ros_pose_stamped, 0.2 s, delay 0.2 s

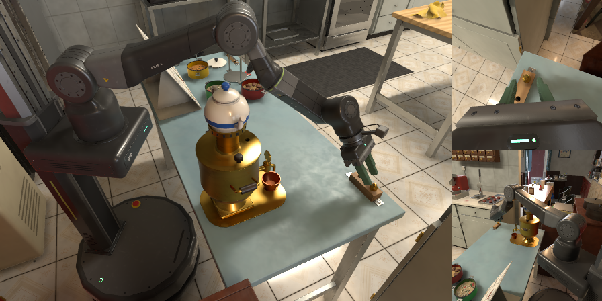R 881 0 73, 51 -31 -80, -51 -86 0, 42. Camera 567 -629 722, -14 72 -68, 99 15 -4
pose: {position: {x: 0.8814, y: 0.0003, z: 0.0732}, orientation: {x: 0.915, y: -0.254, z: 0.303, w: 0.083}}
gripper: {position: 0.0418}

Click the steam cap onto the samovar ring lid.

pose: {position: {x: 0.8986, y: -0.0092, z: 0.0475}, orientation: {x: 0.915, y: -0.253, z: 0.303, w: 0.083}}
